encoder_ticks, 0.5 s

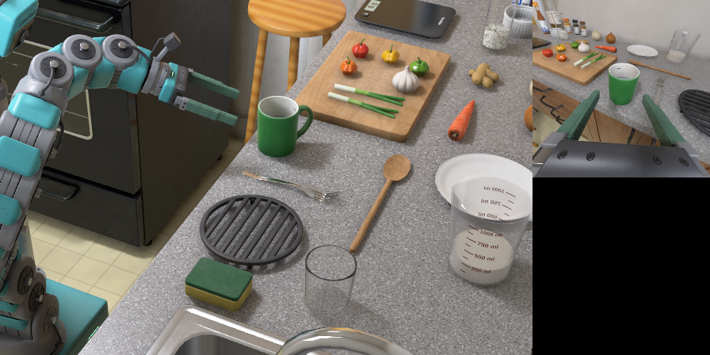R joints -97 -9 14 26 -92 29 -108, 392 306 1001, 85 36 -37, 39 -92 0, 80. Torso joints 208. Camera 997 -983 1947, -30 73 -62, 91 40 4
939,1941,2206,2342,1004,2382,816,80,208

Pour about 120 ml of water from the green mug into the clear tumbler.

1076,1959,2270,2345,906,2344,818,80,207
